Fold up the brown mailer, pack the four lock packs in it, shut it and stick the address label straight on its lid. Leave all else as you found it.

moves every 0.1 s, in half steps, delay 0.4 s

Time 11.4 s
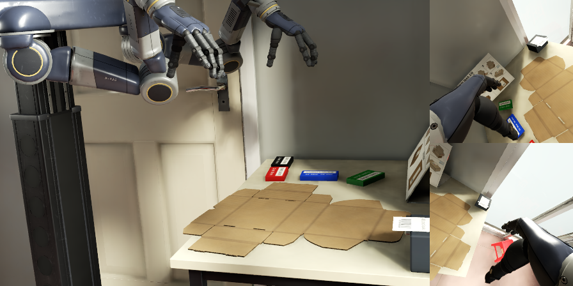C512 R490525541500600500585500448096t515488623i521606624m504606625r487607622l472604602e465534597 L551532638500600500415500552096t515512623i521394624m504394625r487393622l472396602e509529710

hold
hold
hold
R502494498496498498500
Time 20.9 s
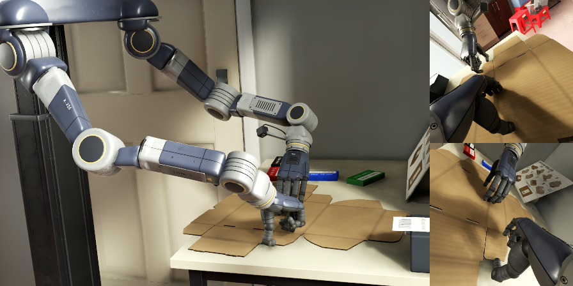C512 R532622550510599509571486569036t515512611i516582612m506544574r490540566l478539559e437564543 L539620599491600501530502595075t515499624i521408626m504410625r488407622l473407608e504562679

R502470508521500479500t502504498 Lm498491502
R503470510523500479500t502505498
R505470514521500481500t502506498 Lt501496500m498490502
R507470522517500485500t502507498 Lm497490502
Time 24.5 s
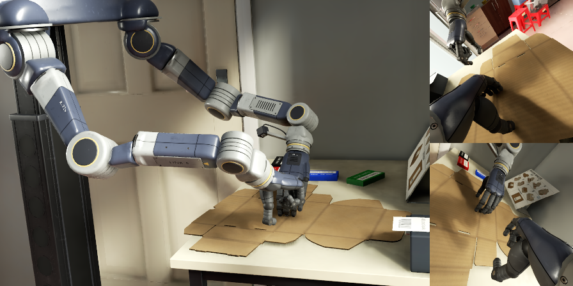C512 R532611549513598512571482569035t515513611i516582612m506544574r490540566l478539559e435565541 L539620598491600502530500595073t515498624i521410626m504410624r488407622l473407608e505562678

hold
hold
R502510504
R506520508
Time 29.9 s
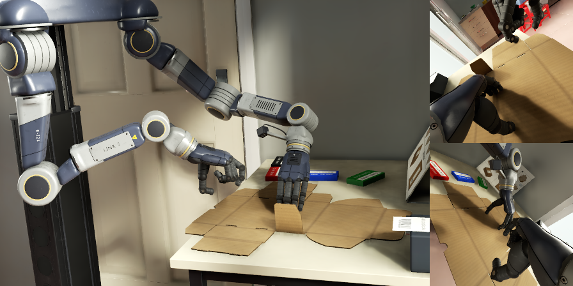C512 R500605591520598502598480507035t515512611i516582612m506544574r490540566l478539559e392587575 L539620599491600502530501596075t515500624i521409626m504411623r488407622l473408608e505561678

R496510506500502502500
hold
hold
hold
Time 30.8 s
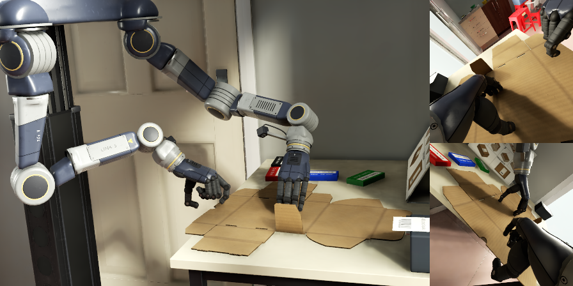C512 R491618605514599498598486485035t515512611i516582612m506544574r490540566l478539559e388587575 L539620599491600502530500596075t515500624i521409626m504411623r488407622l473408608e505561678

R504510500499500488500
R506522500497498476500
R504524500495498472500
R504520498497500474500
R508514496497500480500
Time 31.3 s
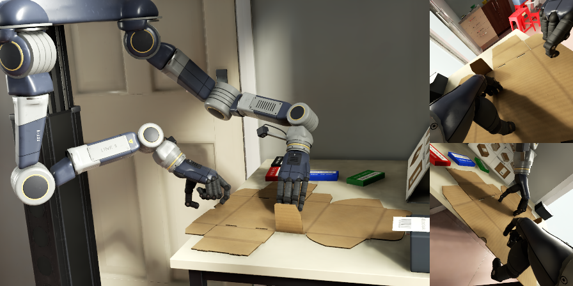C512 R491619605514599498598486485035t515512611i516582612m506544574r490540566l478539559e389587575 L539620599491600502530500596075t515500624i521409626m504411623r488407622l473408608e505561678

R516508491497500488500
R519502489500500492500
R517496489500500494500
R512484493500500496500
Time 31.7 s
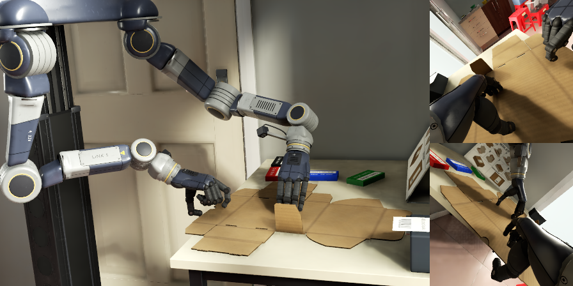C512 R493623604532595495594468486035t515512611i516582612m506544574r490540566l478539559e379585579 L539620599491600502530500596075t515500624i521409626m504411623r488407622l473408608e505561678

R506474498500500496500t499500500
R504466498500500494500
R504464496500500492500t499501499
R508462494497502488500
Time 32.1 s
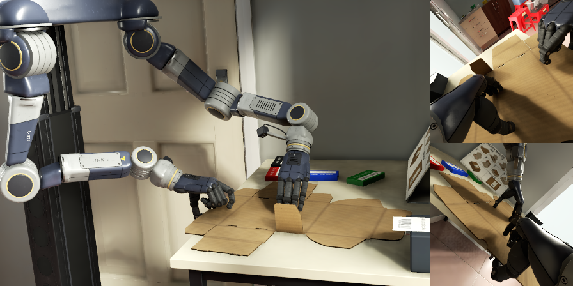C512 R497623602539592494591461487036t516512611i516582612m506544574r490540566l478539559e380585580 L539620599491600502530500596075t515500624i521409626m504411623r488407622l473408608e505561678

R512462491497504484500
R517464489497506484500 L494522504
R523466487497508486500t498503499
R531470482498512492500
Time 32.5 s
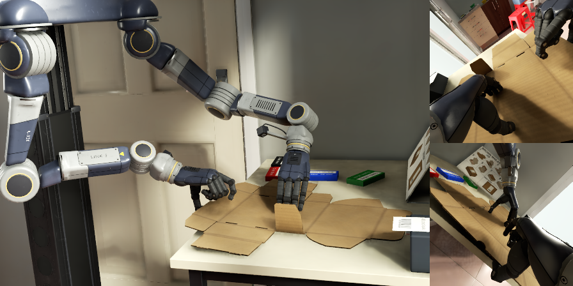C512 R498617602543590494589457487037t516511612i516582612m506544574r490540566l478539559e379585580 L539620599491600503530500596075t515499624i521409626m504411624r488407622l473408608e505561678

R537474478500514498500t498504499
R541482476500512500500
R543490476500510500500t498505498
R543496476500512500500
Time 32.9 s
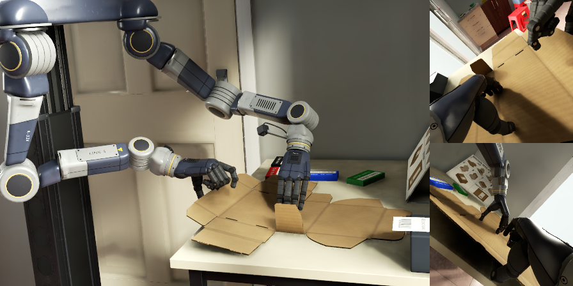C512 R501609600553585490583447484037t516510611i516582612m506544574r490540566l478539559e379585580 L540619598491600504530499596076t515499624i521409626m504409625r488407622l473408608e506561678

R543500474500512500500
R534506466500510500500
R526514459
R518520461t499502500
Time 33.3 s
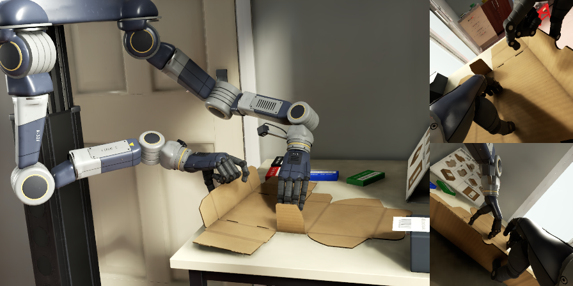C512 R509605595552584485581446477037t515511611i516582612m506544574r490540566l478539559e390587575 L540619598491600503529499596076t515499624i520408625m504409624r488407622l473408608e506561678

R514524467500502500500
R513524477
R513524485t499501501
R511522487t498500502
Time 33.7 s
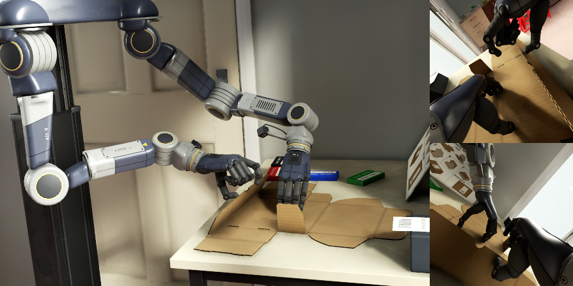C512 R516606589551584482579446472034t515514610i516582612m506544574r490540566l478539559e398587571 L540620599491600502529501596076t515499624i521409626m503408623r488407622l473408608e505561678

R509520490
Rt499499503
Rt499499504
Rt499498504
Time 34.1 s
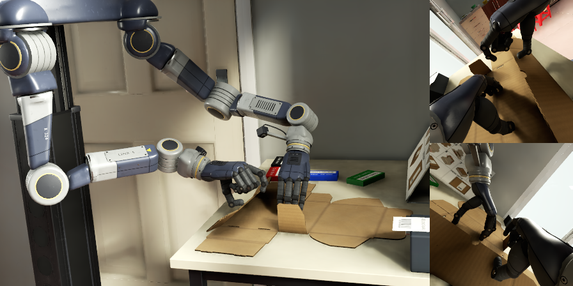C512 R518610585551584482579445471033t515515609i516582612m506544574r490540566l478539559e399587571 L540620599492600502529501596075t515499624i521409626m502408624r488407622l473408608e505561678

hold
Rt500497505
hold
Rt500496505
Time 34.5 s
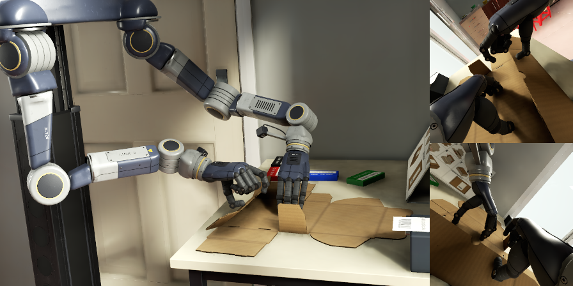C512 R519610585551584482579446471033t514514609i516582612m506544574r490540566l478539559e399586571 L539620599492600502529501596075t514498624i521409626m502408624r488407622l473408608e505562678

hold
hold
Rt500495504
hold
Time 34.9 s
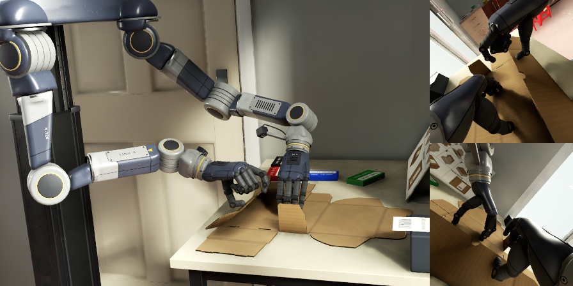C512 R519610585551584482579446471033t515514610i516582612m506544574r490540566l478539559e400586571 L539620599492600502529501596075t514498624i521409626m502408624r488407622l473408608e505562678

hold
Rt500495503
R505524490
Rt500494503
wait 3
Rt501493502
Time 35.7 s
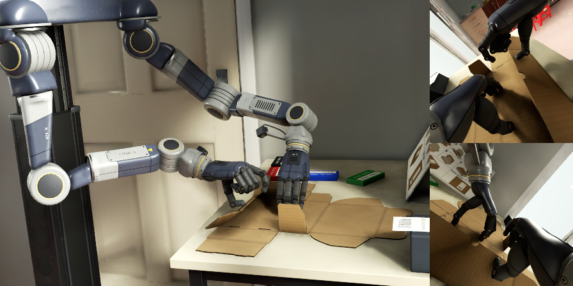C512 R519610585551584482579446471034t515514611i516582612m506544574r490540566l478539559e400586570 L539620599492600502529501596075t514498624i521409626m502408624r488407622l473408608e505562678

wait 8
Rt500494502
hold
hold
R492494492t499491505i499503505
R480468493t500488512i499511514
R472462501500496504500t499480512i500519512
R467470514503492510500t497481507i501516506
R467482520503488514500t501486502i501511499
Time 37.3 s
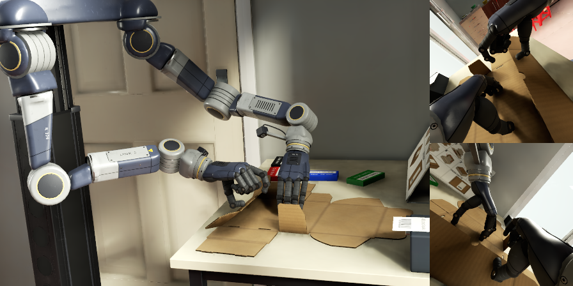C512 R519610585551584482579446471035t515513609i516582612m506544574r490540566l478539559e400586570 L539620599492600502529501596075t514499624i521409626m502408624r488407622l473408608e505562678

R467494524505484518500t504494500
R467508524505480522500t502499500
R465514522505478524500
R448504499505482518500t498501500
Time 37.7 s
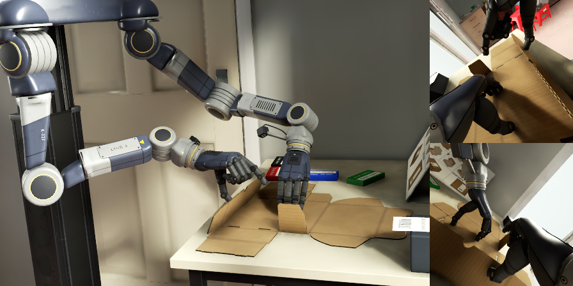C512 R513603585548586484582449473065t515492623i515600625m506544574r490540566l478539559e395587573 L540620598491600502529501596076t515499624i521409626m503408623r488407622l473408608e505562678

R428492472503486512500
R420486460501488510500e425484564
R420486458501488510500
R422490458501486512500
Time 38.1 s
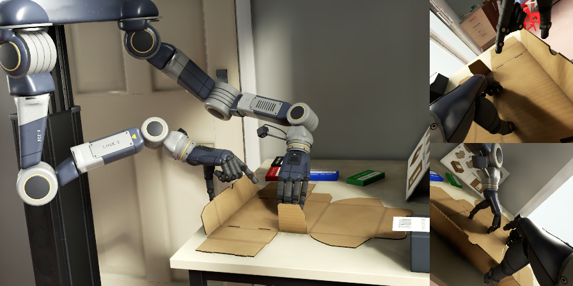C512 R505604591535593493592464484072t517487623i515605624m506544574r490540566l478539559e391587575 L540620598491600502529501596076t515499624i521409626m503409623r488407622l473408608e505562678

R424496458499484514500
R426508458499480518500
R432518461499474520500
R452532468497474518500
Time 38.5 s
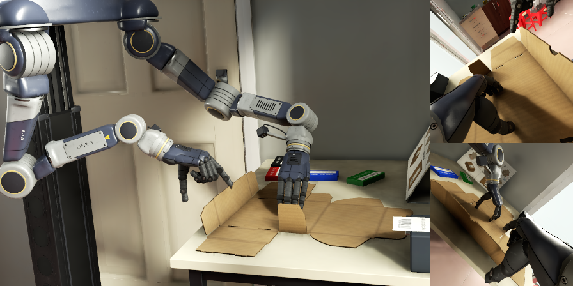C512 R488601583528596498596472492072t515488623i515605624m506544574r490540566l478539559e375583587 L539620598491600502529501596076t515499624i521409626m503409623r488407622l473408608e505562678

R473548477497478518500
R491564486497480520500
R504568492497484518500
R504542496499490510500
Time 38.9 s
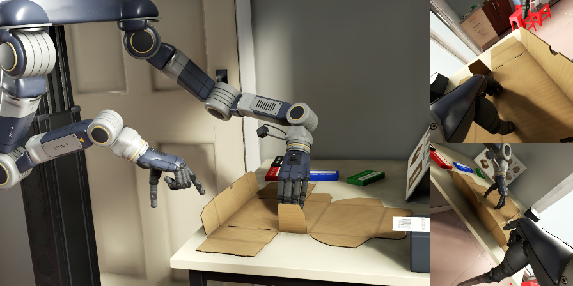C512 R471602574517599501598483507072t515488623i515605624m506544574r490540566l478539559e369580593 L539620598491600502529501596076t515499624i521409626m503409623r488407622l473408608e505562678

hold
R500502500
hold
hold
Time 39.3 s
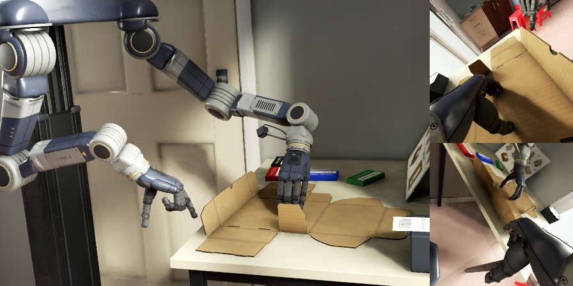C512 R468615571503600501597497522072t515488623i515605624m506544574r490540566l478539559e373582590 L539620598491600502529501596076t515499624i521409626m503409623r488407622l473408608e505562678

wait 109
R523498471500490500500
R545496442500478500500
R557492439500468500500
R558490455500464500500
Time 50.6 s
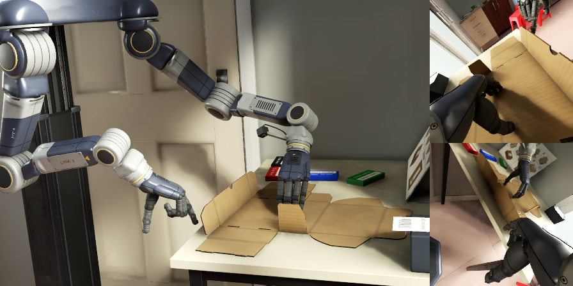C512 R468617571502600501597498524072t515488623i515605624m506544574r490540566l478539559e374582590 L539620598491600502529501596076t515499624i521409626m503409623r488407622l473408608e505562678

R561488471500462500500
R563488483500460500500
R564490495502458500500
R562492505502460502500i499502499
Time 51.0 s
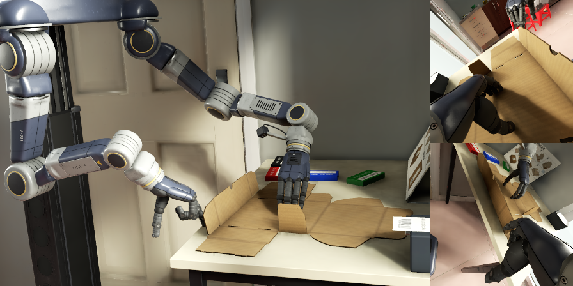C512 R476616561502600501592498538072t515488623i516605624m506544574r490540566l478539559e387586581 L539620598491600502529501596076t515499624i521409626m503409623r488407622l473408608e505562678

R559494517504462504500
R551496527506464506500
R540498536506468508500i499503499
R530500541506474508500
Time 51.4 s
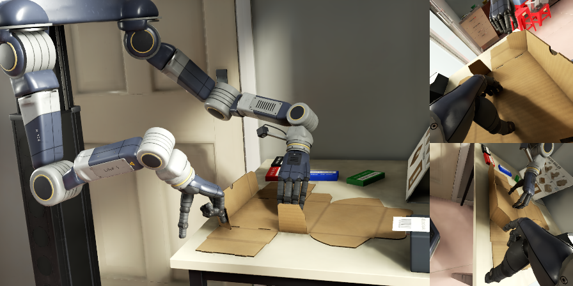C512 R490614557501600502576498565071t515488623i516604624m506544574r490540566l478539559e407586568 L540620598491600502529501596076t515499624i521409626m503409623r488407622l473408608e505562678

R520502543504476508500i500501499
R510504542504478506500i501499500
R502506538504480506500i501498500
R496506532502482506500i501498501
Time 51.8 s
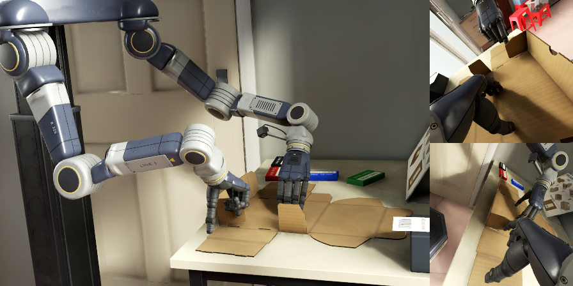C512 R501613563495600505555499584071t515488623i515605624m506544574r490540566l478539559e422580559 L540620598491600502529501596076t515499624i521409626m503409623r488407622l473408608e505562679

R493506524502486506500i501496501
R493504516502490504500i501495502
R493502512500494502500i501495502
R493502510500496502500i500495502
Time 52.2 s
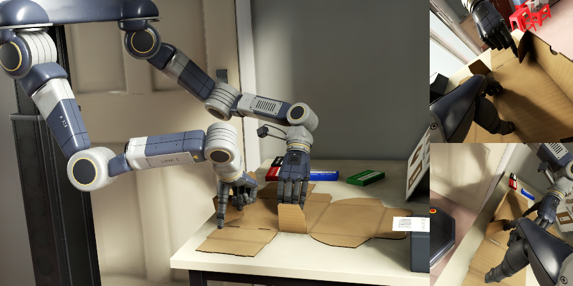C512 R504614572488599507540498592071t515488623i515604623m506544574r490540566l478539559e430576559 L540620598491600502529501596076t515499624i521409626m503409623r488407622l473408608e505562679

Ri500496501
hold
hold
hold
